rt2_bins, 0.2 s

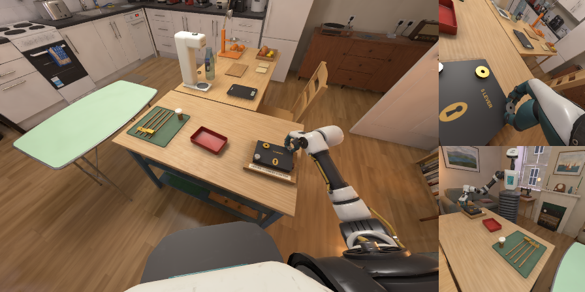R 488 -429 841, -1 -1 -100, 100 4 -1, 18, tips 14 30 124, 24 62 126, 7 64 125, -10 41 58, -22 41 52. Base. Head -8 49. Camera 89 -16 1425, 62 -8 -78, -13 -99 0

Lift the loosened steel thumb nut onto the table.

0 128 128 128 128 128 195 246 128 128 128 128 128 128 128 128 128 128 128 128 128 128 127 128 128 128 128 128
